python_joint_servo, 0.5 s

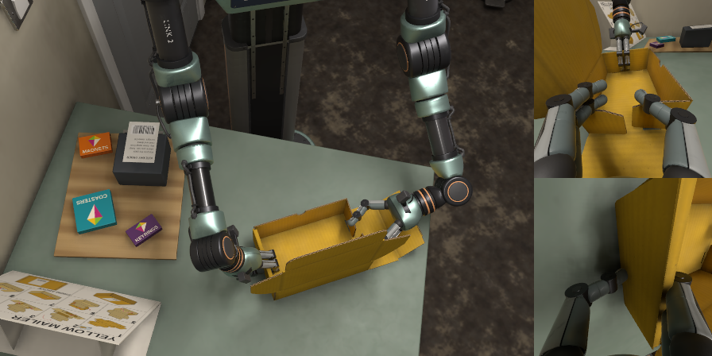R joints 15 -1 61 25 -79 -100, 470 -122 17, -3 43 -90, -8 90 43, 3, tips 0 -1 138, 12 18 144, -12 18 145. L joints 11 9 46 90 -82 -41, 442 106 83, 15 -96 -23, -98 -11 -17, 38, tips 0 25 144, 12 -30 147, -12 -30 147. Torso joints 881. Base. Camera 843 -203 1278, -43 10 -90, 20 98 1
right.servo_j([0.261, -0.020, 1.069, 0.441, -1.382, -1.747])
right.gripper.move(0.003)
right.move_thumb(0.000, -0.001, 0.138)
right.move_index(0.012, 0.018, 0.144)
right.move_middle(-0.012, 0.018, 0.145)
left.servo_j([0.196, 0.161, 0.811, 1.566, -1.430, -0.708])
left.gripper.move(0.038)
left.move_thumb(0.000, 0.025, 0.144)
left.move_index(0.012, -0.030, 0.147)
left.move_middle(-0.012, -0.030, 0.147)
torso.move(0.881)
base.move(0.000, 0.000, 0.000)

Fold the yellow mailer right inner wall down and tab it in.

right.servo_j([0.246, -0.040, 1.090, 0.377, -1.396, -1.721])
right.gripper.move(0.000)
right.move_thumb(0.000, 0.014, 0.130)
right.move_index(0.012, -0.002, 0.137)
right.move_middle(-0.012, -0.007, 0.136)
left.servo_j([0.151, 0.155, 0.952, 1.540, -1.442, -0.617])
left.gripper.move(0.057)
left.move_thumb(0.000, 0.041, 0.146)
left.move_index(0.012, -0.032, 0.147)
left.move_middle(-0.012, -0.032, 0.147)
torso.move(0.880)
base.move(0.000, 0.000, -0.001)
